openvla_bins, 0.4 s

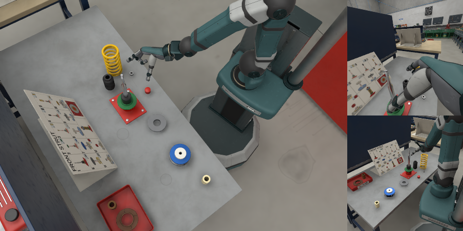R -146 -193 1239, -57 70 43, -71 -68 18, 71, tips 16 -12 123, 15 105 124, 6 44 74. Base. Camera 1372, 6 -39 -92

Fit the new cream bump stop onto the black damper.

133 158 89 164 112 88 190 128 128 128 128 128 128 128 128 128 128 128 128
